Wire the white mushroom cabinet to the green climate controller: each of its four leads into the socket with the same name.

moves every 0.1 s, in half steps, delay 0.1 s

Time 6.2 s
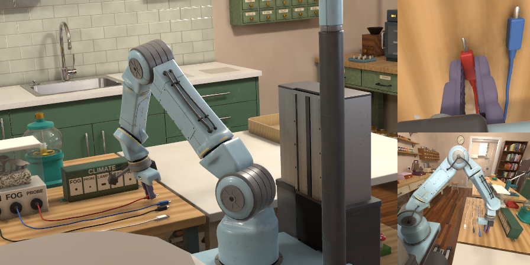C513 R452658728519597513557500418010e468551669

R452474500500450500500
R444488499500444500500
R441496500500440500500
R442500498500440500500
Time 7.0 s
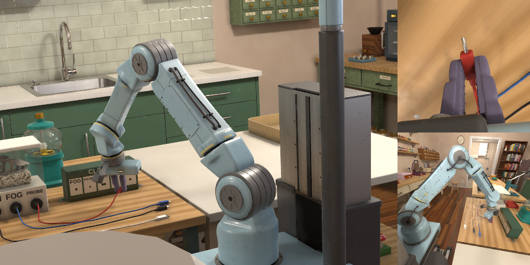C513 R425654727501597523600500497010e469551671

R440500497500440500500
R441500500500442500500
R444502508499450502500
R452502520499462502500
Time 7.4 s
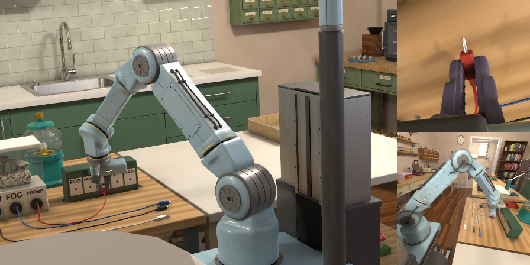C513 R413654728491597522593500537010e469555676

R466504527500478500500
R482504527
R491502516
R498502505
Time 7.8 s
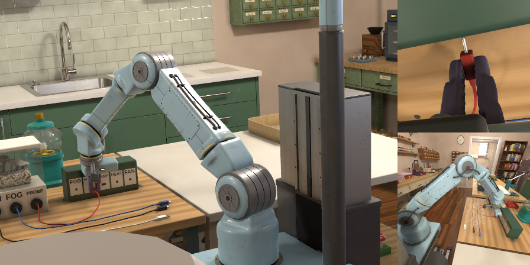C513 R409655733490597521590500543010e467559681

hold
hold
R495500506502500501500
R492498512
R492500512
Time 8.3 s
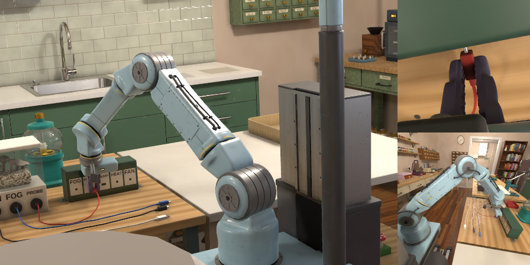C513 R408655734490597522590500543010e467560681

R494500508
R495500506
R497500507
R497500512
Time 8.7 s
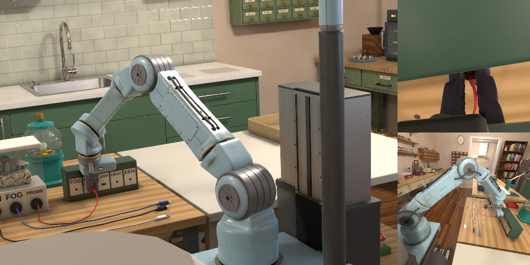C513 R407655736490597522590499543011e466561682

R493500515
R492500514
R491500516
R491500520
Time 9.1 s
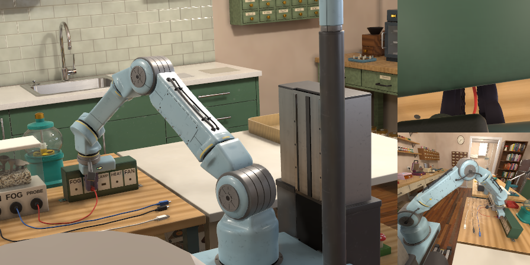C513 R406655738491597521591499542011e465563683

R490500522
R492500518
hold
hold
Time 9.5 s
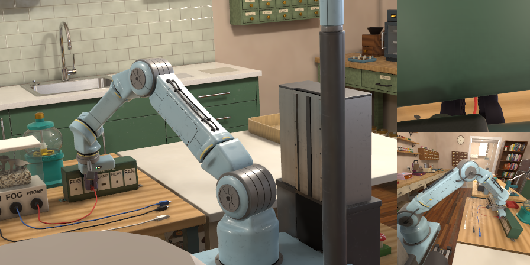C513 R406655739491597521591499542011e465564684

R495500506
R500500500
R501500498
hold
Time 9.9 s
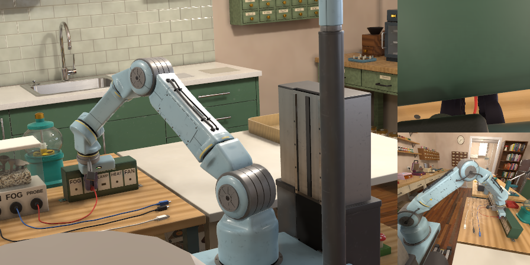C513 R406655739490597522590500543010e465563684

hold
R501500498500500500512
hold
hold
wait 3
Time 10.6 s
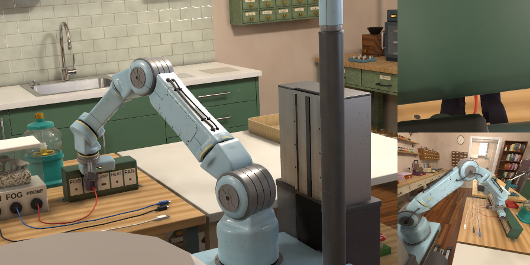C513 R406655738490597522590500543023e466563683

hold
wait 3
R498494499
R497488497
R499478493
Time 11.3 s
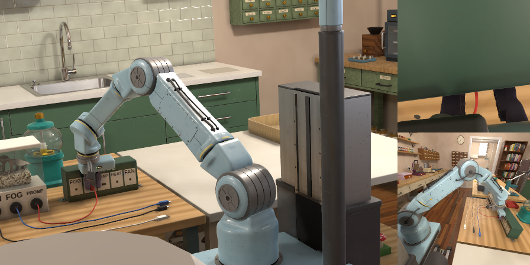C513 R406654738490597522590500543023e466562683

R503470488500502500500
R518466480500512500500
R534470473500524500500e519464471
R550482476500542500500
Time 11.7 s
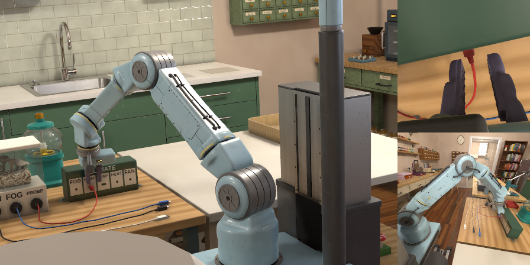C513 R411646733492597523595500530023e469556678

R559496485498556499500
R561504486498562499500
R564506485500564500500
R566506484501564498500
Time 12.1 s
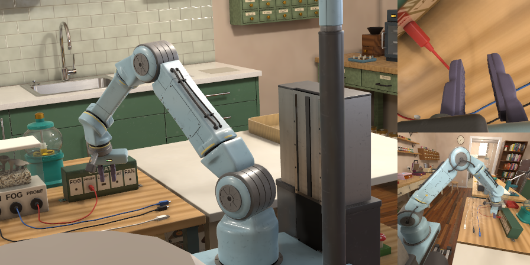C513 R423647730502597524599501489023e469551671

R568508484499562497500
R569512483498562499500
R572514482500564500500e508488488
R573518480500564500500
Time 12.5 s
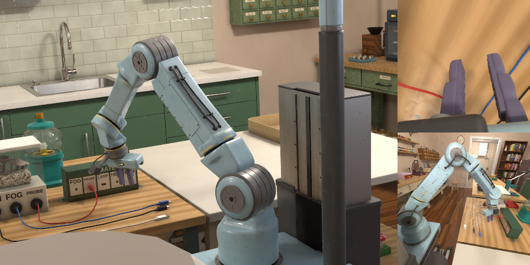C513 R440650726514597519580500439023e470548666

R574520481498562499500
R567520482498558499500
R559518485500550500500
R542514488500536500500
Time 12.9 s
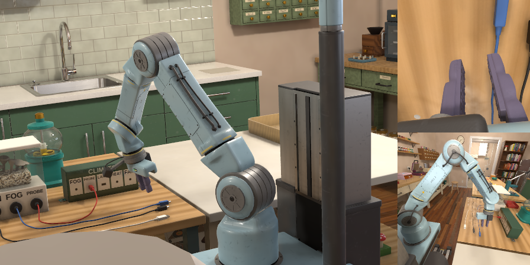C513 R453654723519597512552500414023e471547665

R527508493500524500500
R513504495
R504502500500502500500
R500500500
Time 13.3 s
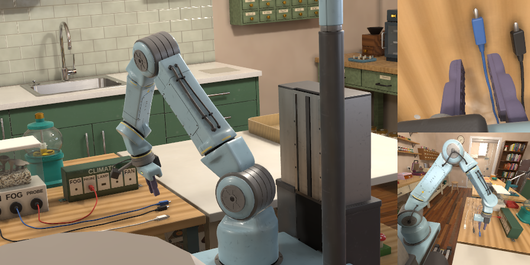C513 R457655721520597510542500409023e471547665

hold
hold
hold
R512510499
R524520495
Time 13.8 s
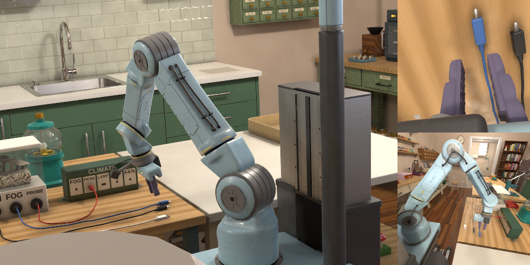C513 R458656721520597510542500409023e471547665

R528528495
R524532495500498500500
R517530497
R509520500
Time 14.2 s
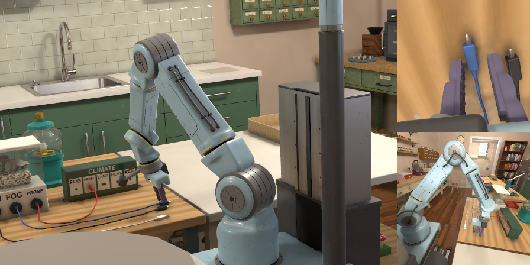C513 R463663720520597510543500410023e471548668

R502510501
R500504500
hold
R500500500500500500477
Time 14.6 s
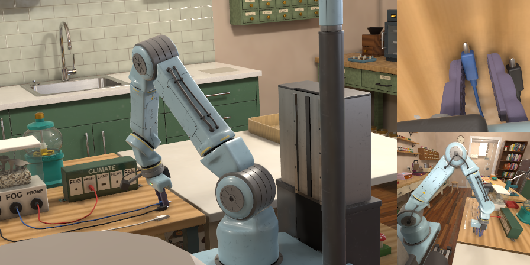C513 R463664720520597510543500410023e470549669

hold
hold
hold
hold
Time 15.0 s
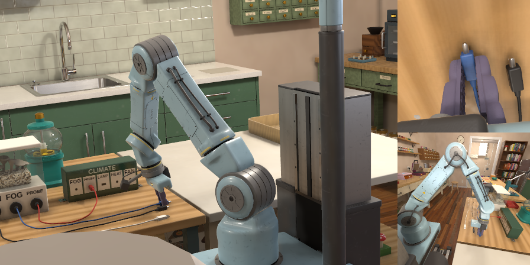C513 R463664720520597510543500410011e470549669

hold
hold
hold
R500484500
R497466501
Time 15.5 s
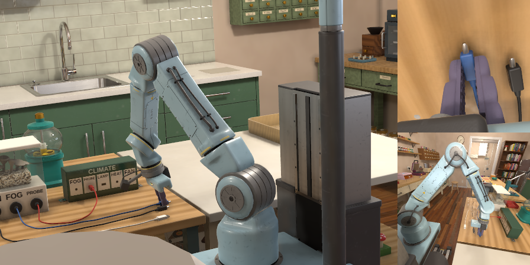C513 R463663720520597510543500410010e471548668

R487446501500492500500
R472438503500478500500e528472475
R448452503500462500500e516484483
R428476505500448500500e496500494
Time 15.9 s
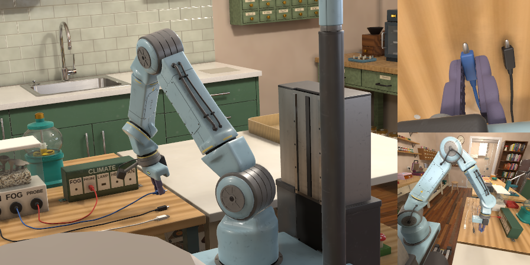C513 R459652721519597512553500415012e475544663

R417494505501440498500e484510502
R416498506500438500500
R414498506500438500500
R415500504502438501500
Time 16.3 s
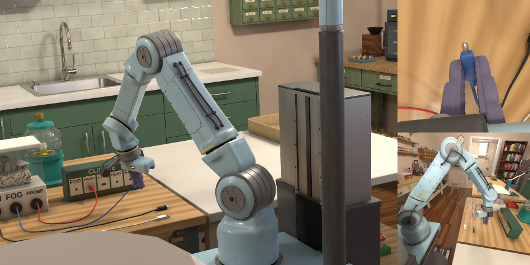C513 R441650722512597519585500447011e472546664

R415500504502438501500
R417498505499440502500
R417500505499440502500
R415500504502438501500
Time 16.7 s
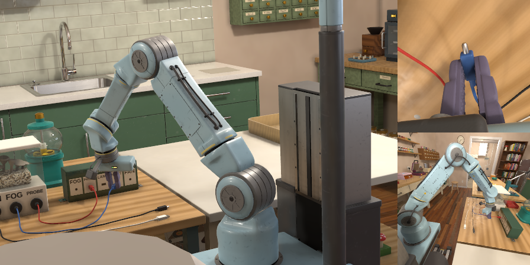C513 R422649723502597523600500491010e468550668

R415500504502440501500
R418502507499444502500
R434512516499456502500
R451524526500472500500
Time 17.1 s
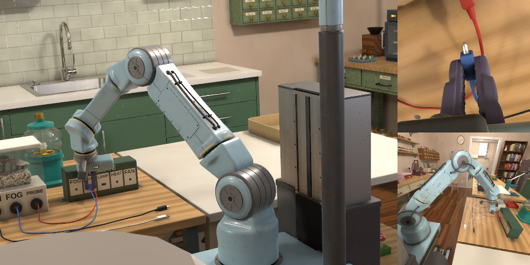C513 R403650725491597522593500537010e464557674

R468526527500486500500
R482524525
R493512515
hold
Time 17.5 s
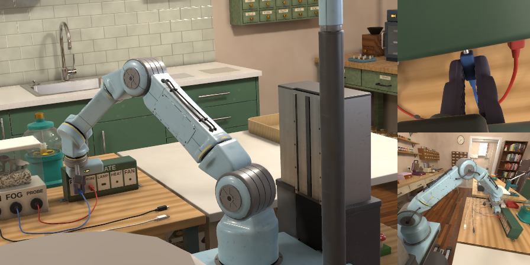C513 R398655730490597521590500543011e461563679

hold
hold
R498500504
R497498507496500500500e506508516
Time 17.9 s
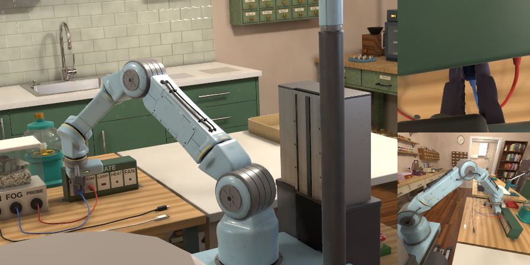C513 R398655730490597522590500543010e461564679

R496500509
R497500507
R496500505
R497500507
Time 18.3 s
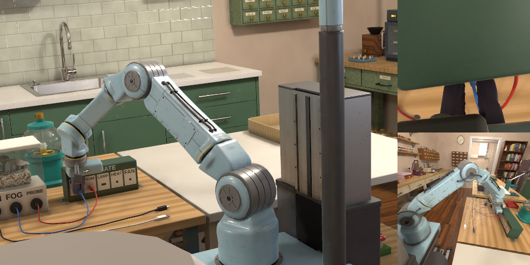C513 R397655732490597520590501543010e461565682

R496500509
R495500511
R493500515
R493500515
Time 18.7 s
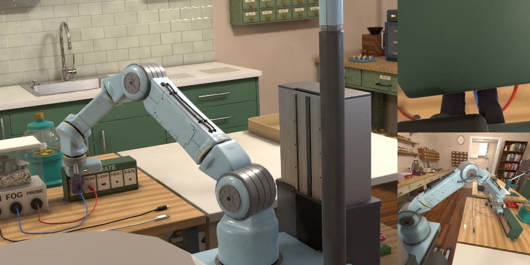C513 R396655733490598519590501543011e461567683

R493500516
R493500516
R493500516
R493500516504498502500
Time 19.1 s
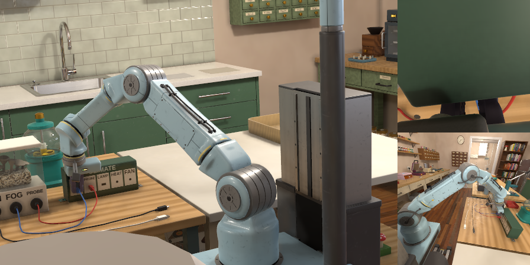C513 R396655734491598518590500543011e460568683

hold
hold
R497500507
R500500500
R501500498
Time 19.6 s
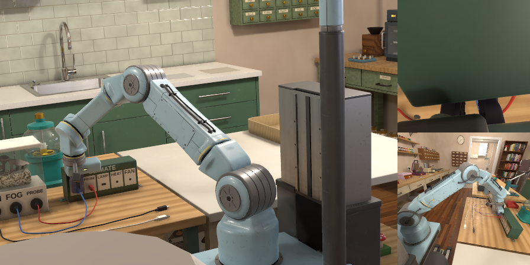C513 R396655734490597520590501543010e460567683

hold
hold
R503500499500500500512
hold
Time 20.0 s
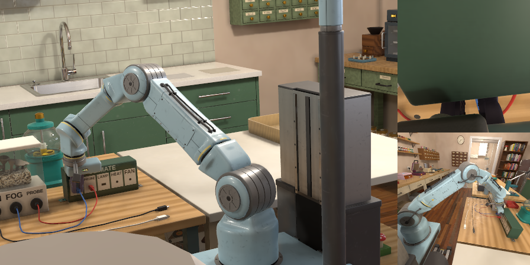C513 R396655734489597520590501543017e461567682

hold
R502500501
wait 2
R499496497
R498488495
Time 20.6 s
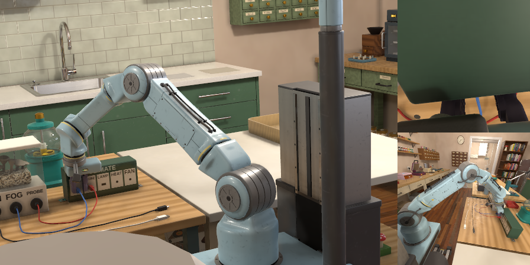C513 R396655734490597520590501543023e461566682

R499476493
R505468489500502500500
R518466480500510500500
R535470472500520500500
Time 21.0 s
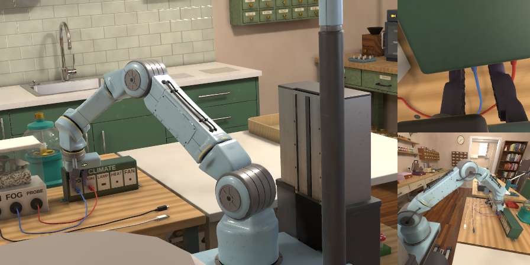C513 R398648731490597520592501540023e463562679

R554484472501536498500
R569496474501552498500
R575502474500558500500
R577504475500558500500e518468469
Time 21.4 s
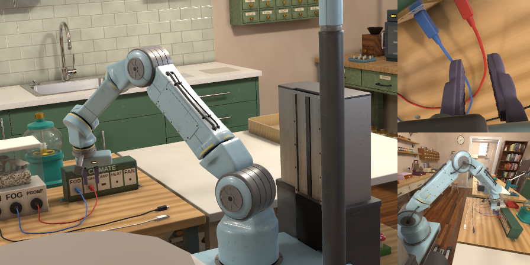C513 R414647724499597523600501501023e466553670

R578506473499558497500
R582510473499560497500
R583512471501560498500
R586514470500562500500
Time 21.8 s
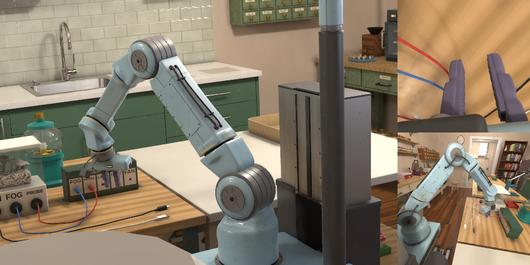C513 R429649719508597521592500462023e469547663

R586520468498560499500
R589522467499558497500
R581520470501554498500
R568518475500546500500
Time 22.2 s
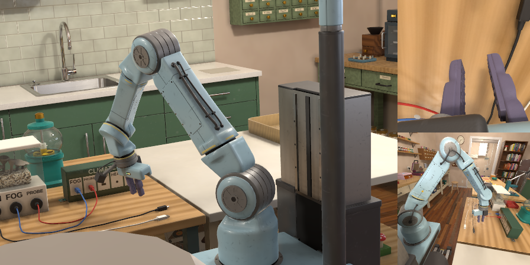C513 R450654711517597515564500423023e472544659

R550514481500532500500
R532508488500520500500e508496501
R516504494498510499500e506498505
Re503500503
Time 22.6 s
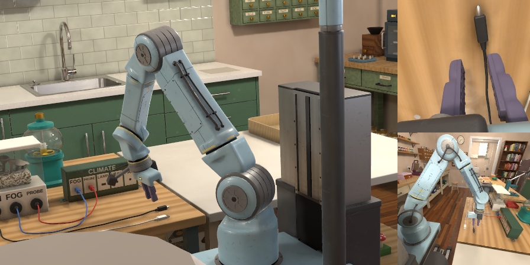C513 R456655709519598511553500415023e473543658

hold
hold
R512508499
R523518497500498500500
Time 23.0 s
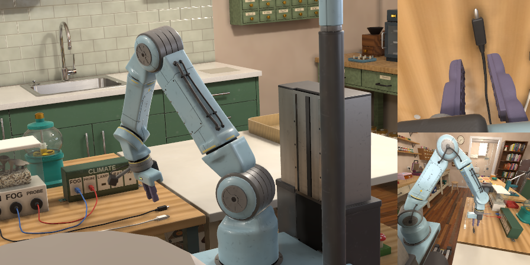C513 R458657709519598511553500415023e474543659

R529526500
R524532500500498500500
R515530500
R509522500
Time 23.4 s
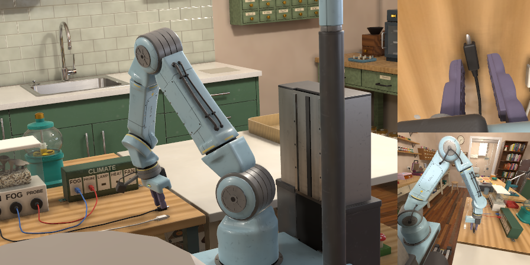C513 R462663709519598512554500416023e472545662

R504510500
hold
hold
R500500500500500500477
hold
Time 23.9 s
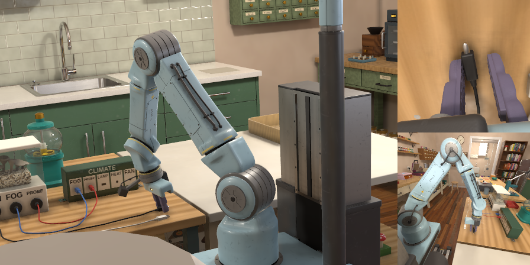C513 R463664709519598512554500416023e472545662

hold
hold
hold
hold
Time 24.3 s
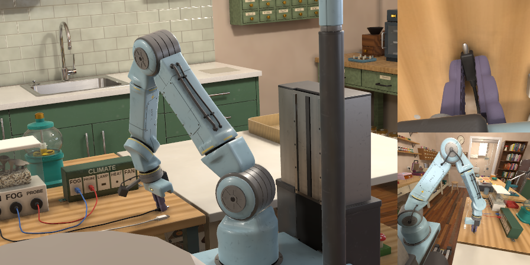C513 R463664709519598512554500416011e472545662

hold
hold
R499486502500498500500
R496470505500494500500
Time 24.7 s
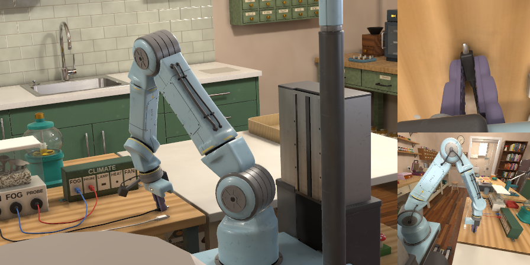C513 R462663709519598512555500416010e472545662

R488460517500480500500
R482462531502464501500
R475474541500452500500
R471486546500444500500
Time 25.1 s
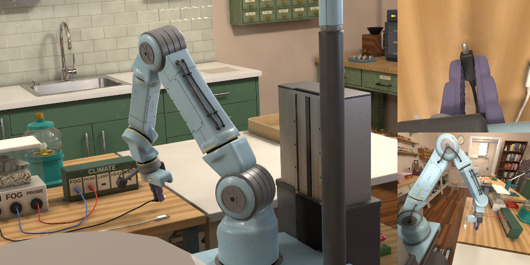C513 R460655713516597516570500428010e477542662

R469496550500440500500e513506534
R470500548502440501500e516508538
R469500550502440501500
R467500549502440501500
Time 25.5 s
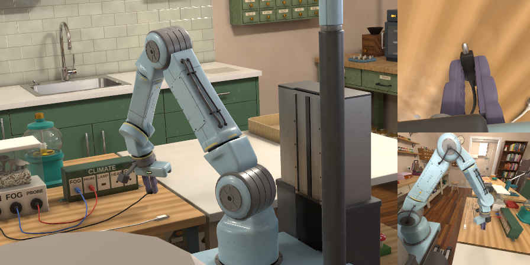C513 R453654724508597522594500466010e480544670

R468500547502442501500
R468500547499440502500
R468500547499440502500
R469500550502444501500
